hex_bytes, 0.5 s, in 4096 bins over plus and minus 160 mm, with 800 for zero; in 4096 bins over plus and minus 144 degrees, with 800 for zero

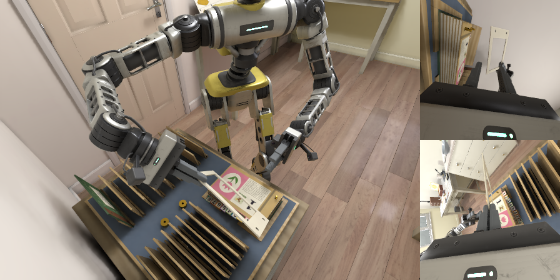R -53 406 279, 77 62 -14, -61 65 -46, 3. L 145 520 403, -64 -9 -77, 14 -99 0, 36. Base. Camera 642, -5 71 70, 100 7 0

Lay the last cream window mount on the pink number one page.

65E4B1A1387B7C68CAFFF9088FF81270381E789AB4800800800
